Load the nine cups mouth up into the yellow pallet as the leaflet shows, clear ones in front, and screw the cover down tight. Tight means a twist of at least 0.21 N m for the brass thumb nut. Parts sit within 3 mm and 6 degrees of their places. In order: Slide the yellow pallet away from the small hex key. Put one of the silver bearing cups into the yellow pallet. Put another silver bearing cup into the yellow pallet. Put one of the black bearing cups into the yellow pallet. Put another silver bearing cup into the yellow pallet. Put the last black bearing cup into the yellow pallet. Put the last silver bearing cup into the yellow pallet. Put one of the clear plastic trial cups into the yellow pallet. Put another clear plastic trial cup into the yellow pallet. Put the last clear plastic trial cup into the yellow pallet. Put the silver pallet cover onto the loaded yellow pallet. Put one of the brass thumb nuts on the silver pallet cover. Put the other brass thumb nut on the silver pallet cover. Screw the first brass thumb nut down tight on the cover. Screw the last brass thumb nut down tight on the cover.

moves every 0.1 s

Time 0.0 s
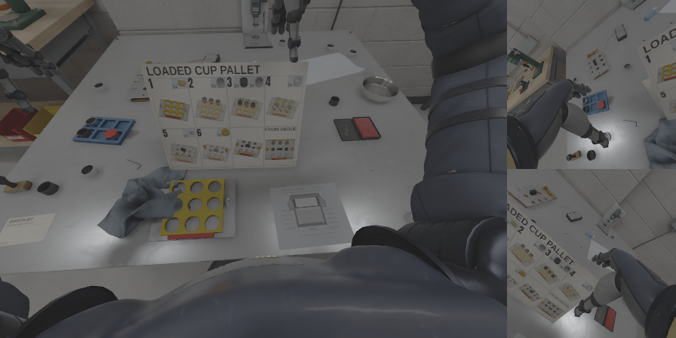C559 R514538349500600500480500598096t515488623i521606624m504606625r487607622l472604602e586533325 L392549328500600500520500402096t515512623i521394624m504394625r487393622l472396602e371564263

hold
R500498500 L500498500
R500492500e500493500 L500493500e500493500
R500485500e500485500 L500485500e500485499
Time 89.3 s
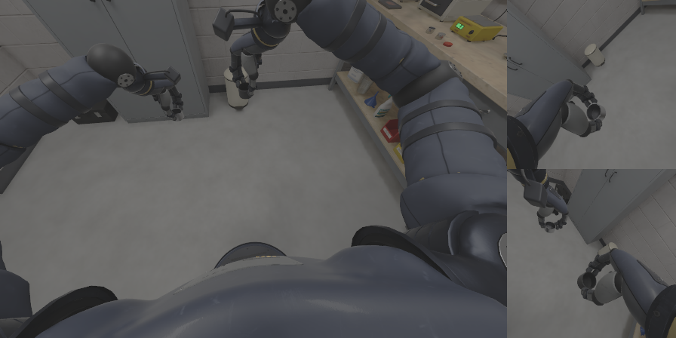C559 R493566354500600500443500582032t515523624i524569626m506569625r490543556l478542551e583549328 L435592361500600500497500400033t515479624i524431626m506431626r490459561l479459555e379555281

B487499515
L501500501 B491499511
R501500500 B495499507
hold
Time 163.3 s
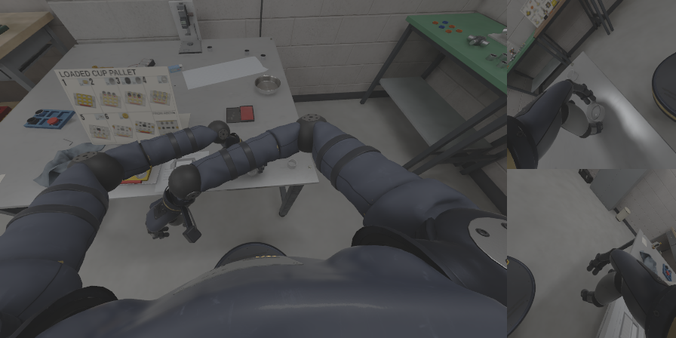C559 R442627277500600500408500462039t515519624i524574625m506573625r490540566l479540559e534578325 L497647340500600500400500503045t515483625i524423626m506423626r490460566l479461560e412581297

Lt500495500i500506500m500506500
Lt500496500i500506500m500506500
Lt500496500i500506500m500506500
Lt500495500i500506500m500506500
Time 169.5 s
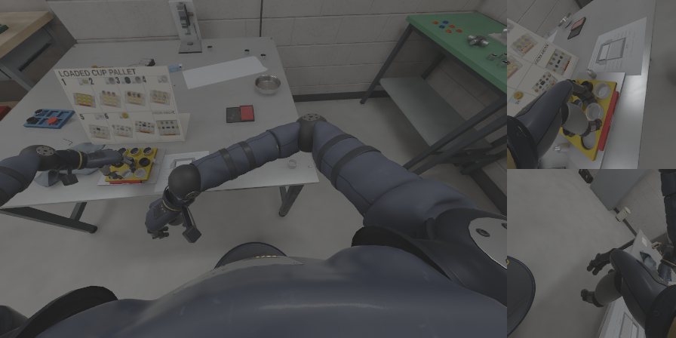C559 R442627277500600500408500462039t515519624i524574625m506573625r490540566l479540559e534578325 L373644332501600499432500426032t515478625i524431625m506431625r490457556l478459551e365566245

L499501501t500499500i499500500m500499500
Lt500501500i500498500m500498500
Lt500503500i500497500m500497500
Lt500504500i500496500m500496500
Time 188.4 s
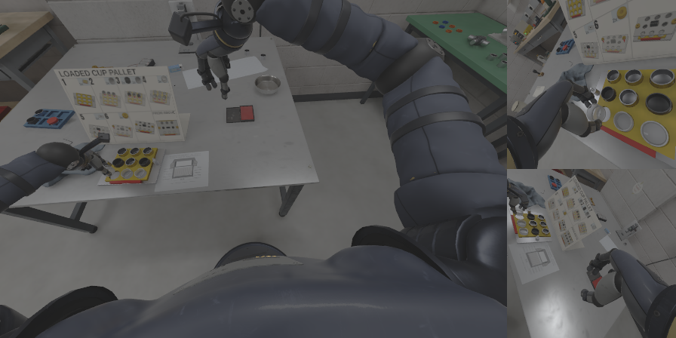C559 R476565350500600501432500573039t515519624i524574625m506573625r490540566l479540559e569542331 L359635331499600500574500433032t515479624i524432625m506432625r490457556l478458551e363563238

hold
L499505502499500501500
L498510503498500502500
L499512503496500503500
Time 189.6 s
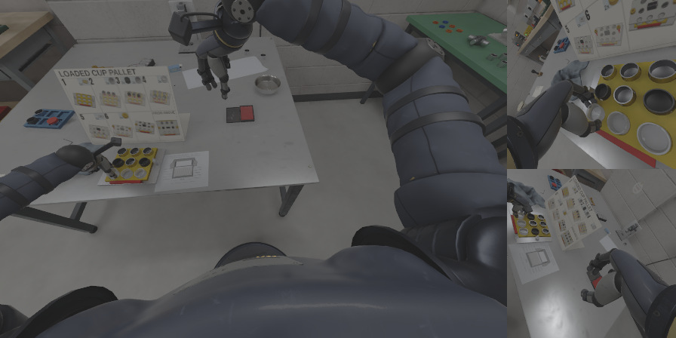C559 R476565350500600501432500573039t515519624i524574625m506573625r490540566l479540559e569542331 L359642333496600496574500433032t514479624i524432625m506432625r490457556l478458551e365567243

L499503497504500496500
L498503498504500496500
L498503498t500494499i499503499m500504499
L499501499501500499500t500498500i500501500m500501500
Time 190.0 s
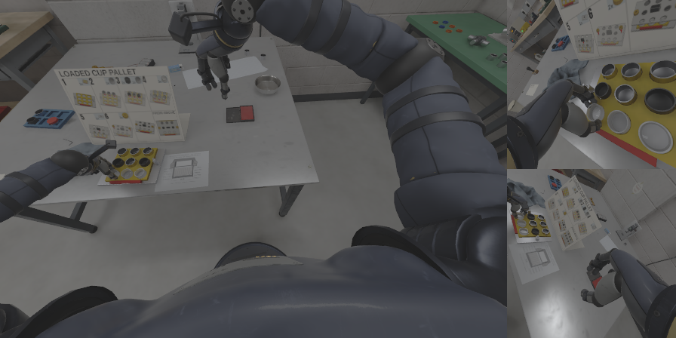C559 R476565350500600501432500573039t515519624i524574625m506573625r490540566l479540559e569542331 L358644332501600500574500433033t514479624i523432625m506432625r490457556l478458551e364566240

Lt500501500i500499500m500499500
Lt500502500i500498500m500498500
Lt500503500i500496500m500496500
Lt500504500i500495500m500495500
Li500494500m500494500r500502504l501502502
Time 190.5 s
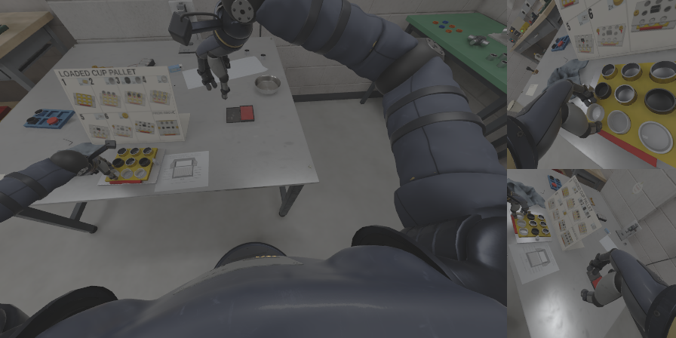C559 R476565350500600501432500573039t515519624i524574625m506573625r490540566l479540559e569542331 L358644332501600501574500433040t514483625i523428625m506428626r490457556l478458551e364566240

Lt501501500r500501503l500501503
Lr500502507l500502506
hold
Lt500499500r500500504l500500503
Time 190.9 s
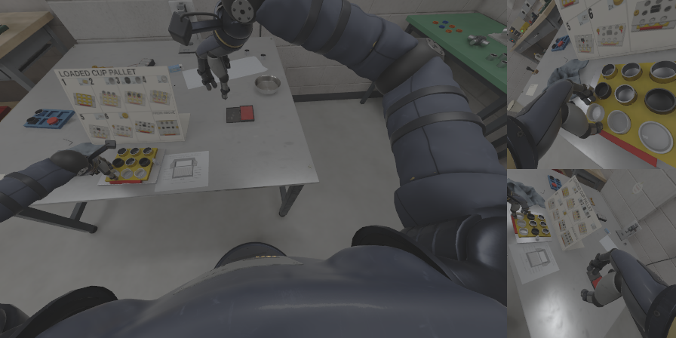C559 R476565350500600501432500573039t515519624i524574625m506573625r490540566l479540559e569542331 L358644332501600501574500433046t515484624i523424625m506423626r490460563l478461557e364566240

Lr500500502l501500502
Lr500500502
hold
Ll500500501
L500499500r500500501
L500492499
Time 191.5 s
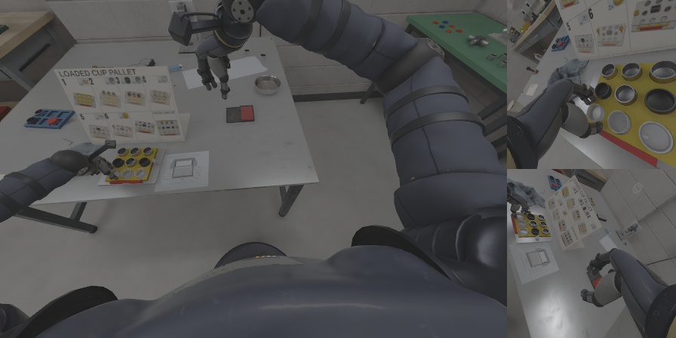C559 R476565350500600501432500573039t515519624i524574625m506573625r490540566l479540559e569542331 L358643332501600500574500433045t515483624i523424625m506423626r490460566l478461559e364566240

L500483500
L499468501500501500500
L497456503500503501500
L494449507500507500500
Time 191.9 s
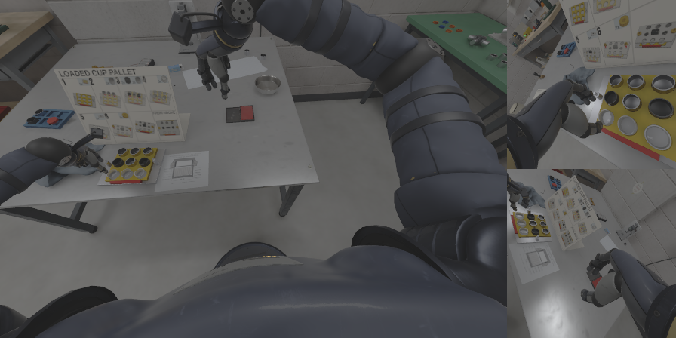C559 R476565350500600501432500573039t515519624i524574625m506573625r490540566l479540559e569542331 L357628333500600501572500430045t515483624i523424625m506423626r490460566l478461559e363562238

L491447510499511500500
L488446511499513500500
L488446513500514500500
L487449513500514500500e499486503
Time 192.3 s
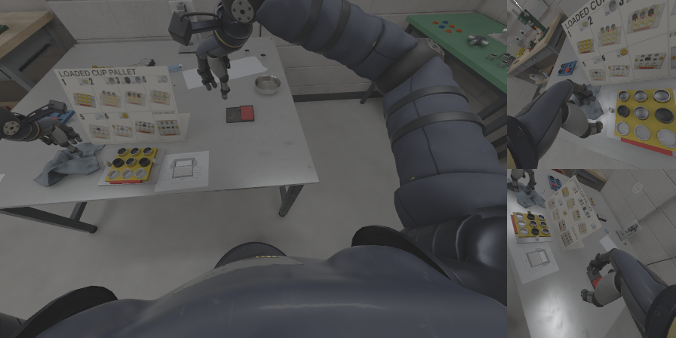C559 R476565350500600501432500573039t515519624i524574625m506573625r490540566l479540559e569542331 L353605338500600500557500418045t515483624i523424625m506423626r490460566l478461559e362556237

L488454512500514500500
L491465509500510500500
L495479506500507500500
L497490503
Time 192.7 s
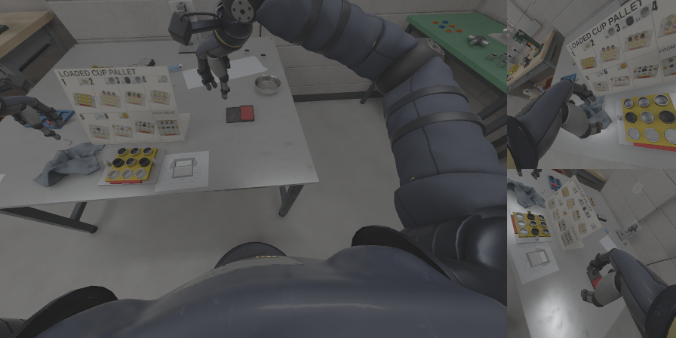C559 R476565350500600501432500573039t515519624i524574625m506573625r490540566l479540559e569542331 L349592342500600500545500411045t515483624i523424625m506423626r490460566l478461559e362553239

hold
hold
hold
B498500504
B491500516
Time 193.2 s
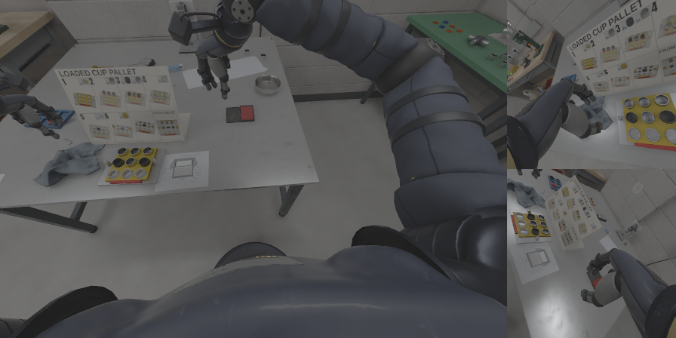C559 R476565350500600501432500573039t515519624i524574625m506573625r490540566l479540559e569542331 L349592341500600500545500411045t515483624i523424625m506423626r490460566l478461559e362553239

B482499532
R498498496 L498498495 B473499547
B467498556
R499498496 L499498496 B462498563
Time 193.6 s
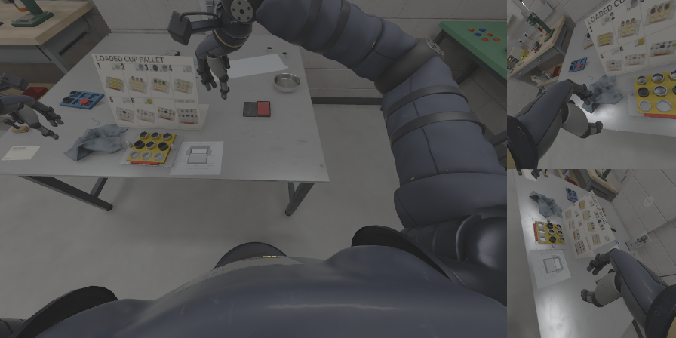C559 R475565350500600500432500573039t515519624i524574625m506573625r490540566l479540559e569542331 L349592341500600500545500411045t515483624i523424625m506423626r490460566l478461559e362553239

B461498566
B463498564
B467498559
B474499547
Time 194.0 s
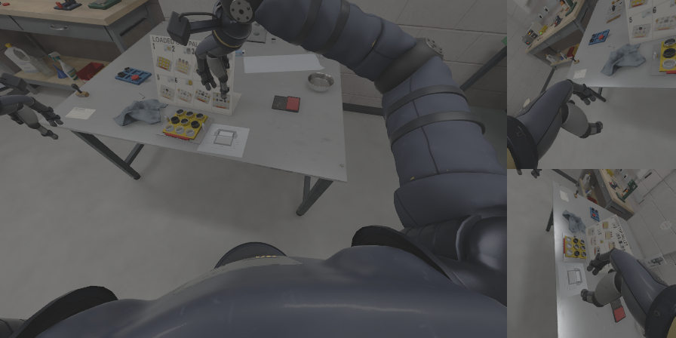C559 R475565350500600501432500573039t515519624i524574625m506573625r490540566l479540559e567542332 L348592341500600500545500411045t515483624i523424625m506423626r490460566l478461559e362553235

B482499531
L503500504 B492500515
R503502504 L503501505 B501500509
R503501504 L503501505 B510500514
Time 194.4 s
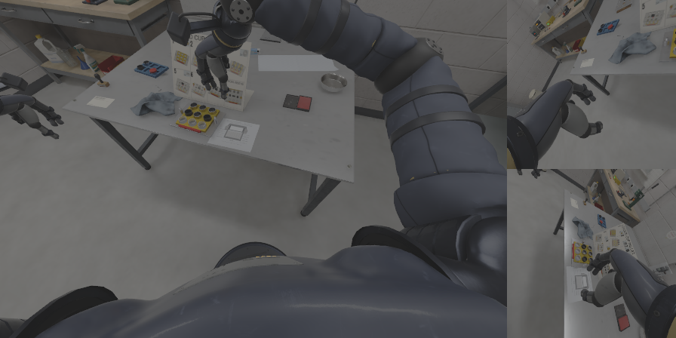C559 R475565350500600501432499573039t515519624i524574625m506573625r490540566l479540559e569542332 L349592342500600500545500411045t515483624i523424625m506423626r490460566l478461559e362553240

B518500527
R497500500 L497501499 B525501539
B532502550
B539502558
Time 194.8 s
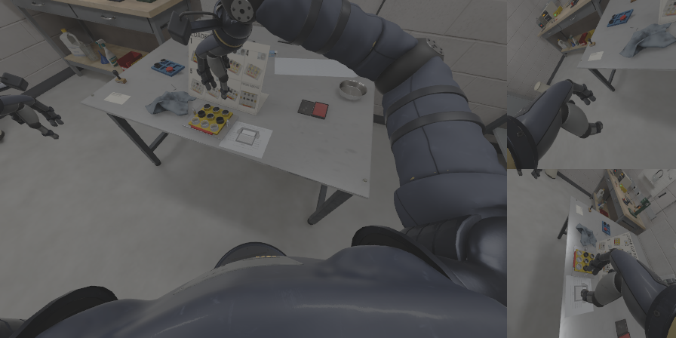C559 R475565350500600501432499573039t515519624i524574625m506573625r490540566l479540559e569542332 L349592341500600500545500411045t515483624i523424625m506423626r490460566l478461559e362553240

L499501501 B545503563
R500501502 B549503569
R499501501 L498501500 B553504574
B556504578
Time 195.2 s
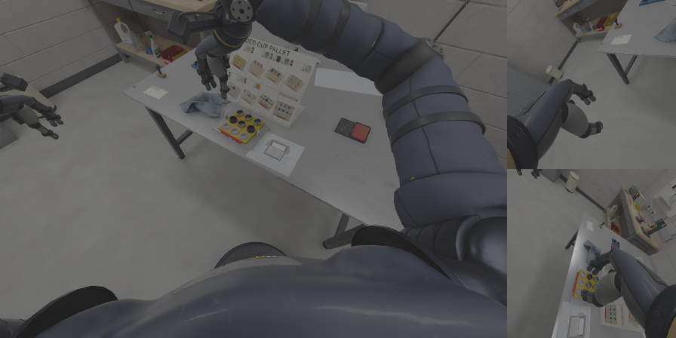C559 R475565350500600501432499573039t515519624i524574625m506573625r490540566l479540559e568542331 L348592341500600500545500411045t515483624i523424625m506423626r490460566l478461559e361553239

B558505581
R498500500 B558505581
L500500499 B557505579
B556505576
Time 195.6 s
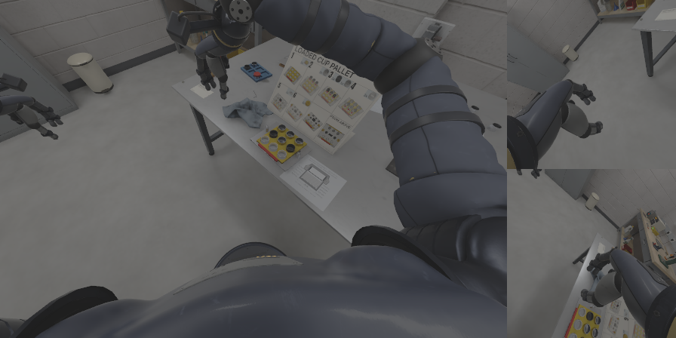C559 R475565350500600500432500573039t515519624i524574625m506573625r490540566l479540559e569542331 L348592341500600500545500411045t515483624i523424625m506423626r490460566l478461559e362553239

B553504572
B549504566
B545503560
R501499498 L501499499 B539503553
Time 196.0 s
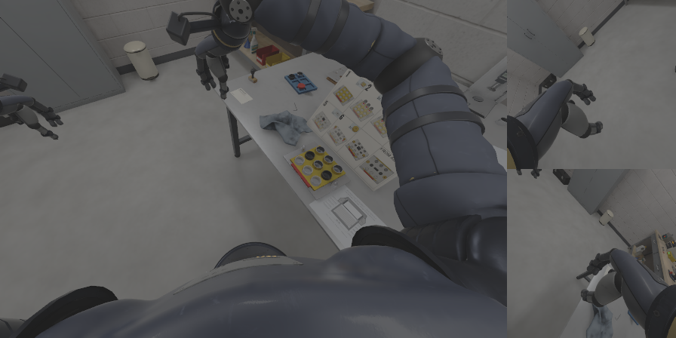C559 R475565350500600500432500573039t515519624i524574625m506573625r490540566l479540559e569542331 L348592341500600500545500411045t515483624i523424625m506423626r490460566l478461559e362552239

L501499500 B532502543
R502499498 B525502533
L502498499 B518501522
B510501513
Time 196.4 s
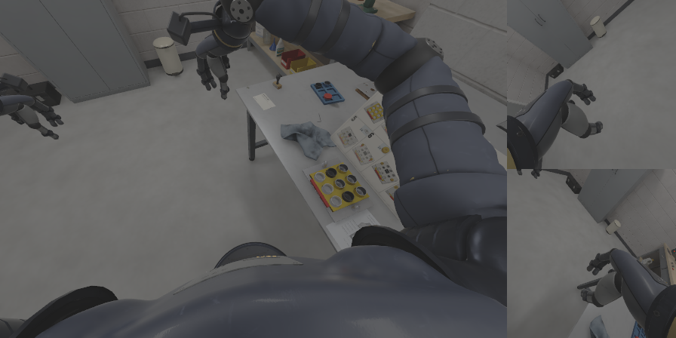C559 R475565350500600501432500573039t515519624i524574625m506573625r490540566l479540559e569542332 L349592341501600500545500411045t515483624i523424625m506423626r490460566l478461559e362553239

R503499499 L503498500
L502498500
hold
hold
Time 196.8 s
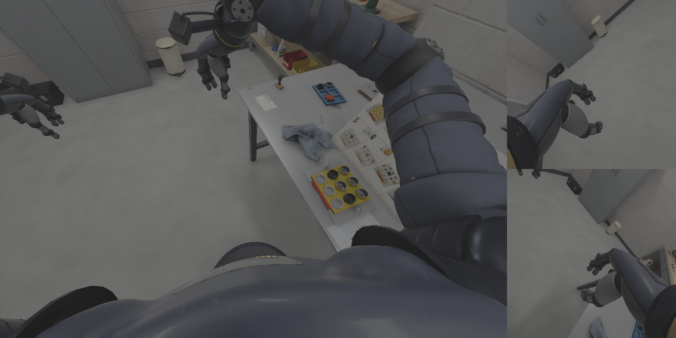C559 R476565350500600501432500573039t515519624i524574625m506573625r490540566l479540559e569542331 L349592342500600500545500411045t515483624i523424625m506423626r490460566l478461559e362553240

R499501501
hold
hold
hold
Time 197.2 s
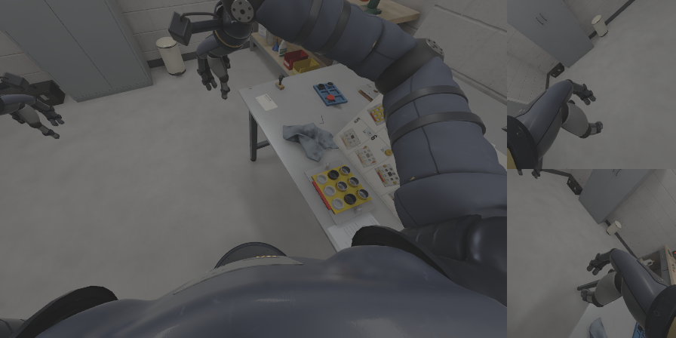C559 R476565350500600501432500573039t515519624i524574625m506573625r490540566l479540559e569542331 L349592342500600500545500411045t515483624i523424625m506423626r490460566l478461559e362553240

B502500502
B508500508
B517500517
B527501525
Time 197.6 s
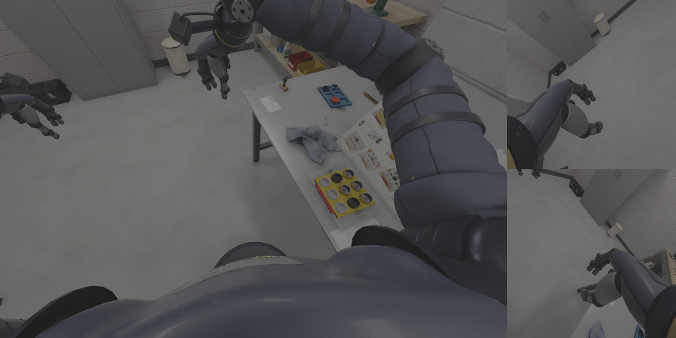C559 R475565351500600501432499573039t515519624i524574625m506573625r490540566l479540559e569543332 L349591342500600500545500411045t515483624i523424625m506423626r490460566l478461559e361553241

L498502502 B536501532
B544501539
R499501501 L499501501 B552502547
B558502557
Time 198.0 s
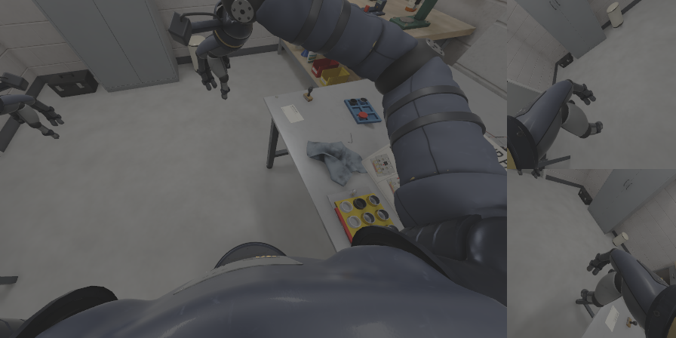C559 R475565350500600501432499573039t515519624i524574625m506573625r490540566l479540559e569542332 L349592342500600500545500411045t515483624i523424625m506423626r490460566l478461559e361553240

L498502500 B563503563
L498502500 B566503567
R498500500 B569504570
L500500499 B569504571
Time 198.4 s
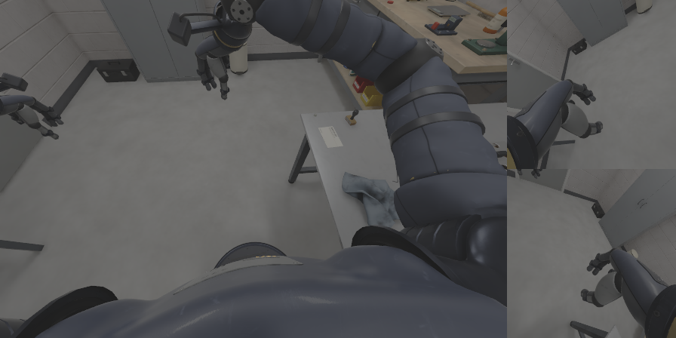C559 R475565350500600501432500573039t515519624i524574625m506573625r490540566l479540559e569542331 L349592341500600500545500411045t515483624i523424625m506423626r490460566l478461559e362553239

B569504571
B567504569
B564504566
B559504561
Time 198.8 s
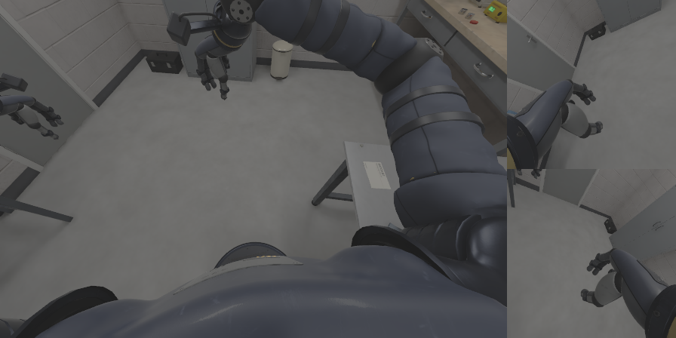C559 R475565350500600500432500573039t515519624i524574625m506573625r490540566l479540559e565542336 L349592341500600500545500411045t515483624i523424625m506423626r490460566l478461559e361553239

R500499499 L500499499 B553503553
B546502546
B538502538
R502499498 L501498499 B529501530
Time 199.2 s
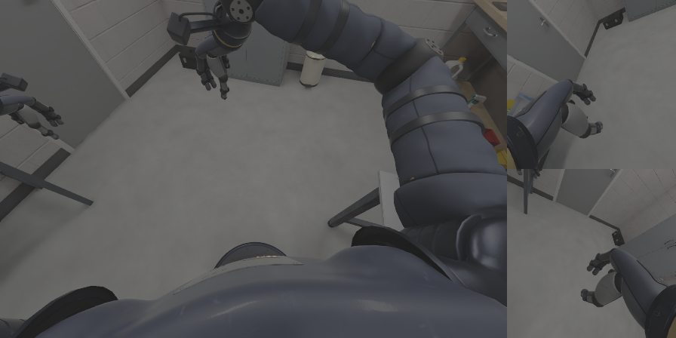C559 R475565350500600500432500573039t515519624i524574625m506573625r490540566l479540559e567542334 L349592341500600500545500411045t515483624i523424625m506423626r490460566l478461559e361553238

B520501519
L502498499 B510501510
R503499498 L503498499 B503501503
L503498499 B502501498
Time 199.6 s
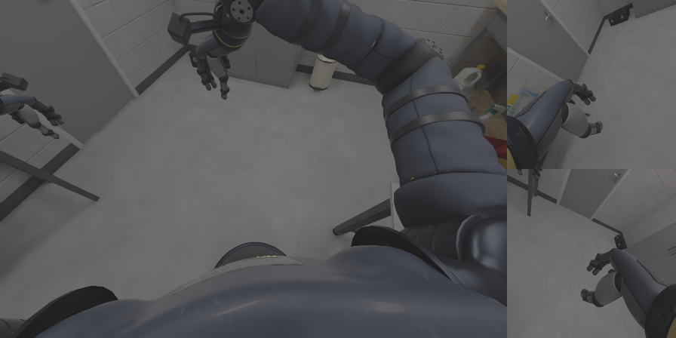C559 R475565350500600500432500573039t515519624i524574625m506573625r490540566l479540559e570542331 L349592341501600500545500411045t515483624i523424625m506423626r490460566l478461559e362553239

B506501496
B511501492
B514501487
B517500481
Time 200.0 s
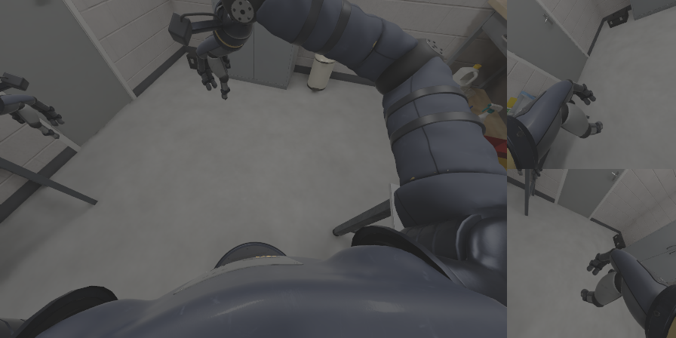C559 R476565350500600501432500573039t515519624i524574625m506573625r490540566l479540559e570543331 L349592342500600500545500411045t515483624i523424625m506423626r490460566l478461559e362553240

B521500477
R502499500 L502499500 B525500474
B528500471
B531499465
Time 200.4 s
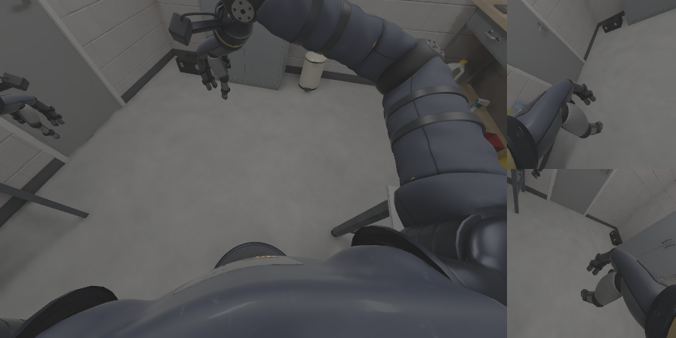C559 R476565350500600501432499573039t515519624i524574625m506573625r490540566l479540559e569543332 L349592342500600500545500411045t515483624i523424625m506423626r490460566l478461559e362553240

L500500502 B534499461
B537499459
B540498458
B543498454
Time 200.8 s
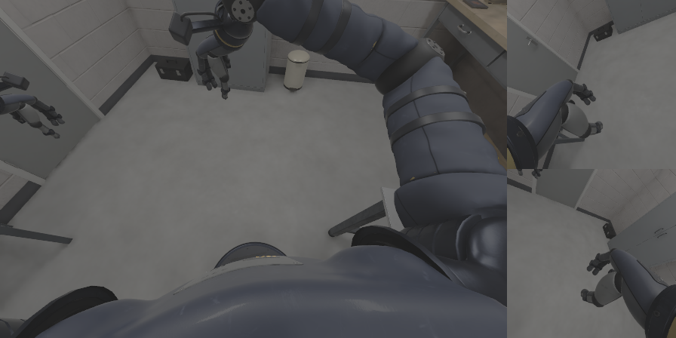C559 R476565350500600501432499573039t515519624i524574625m506573625r490540566l479540559e571543333 L349592342500600500545500411045t515483624i523424625m506423626r490460566l478461559e362553245

B547497453
L501500501 B550497451
B552497449
B554496448
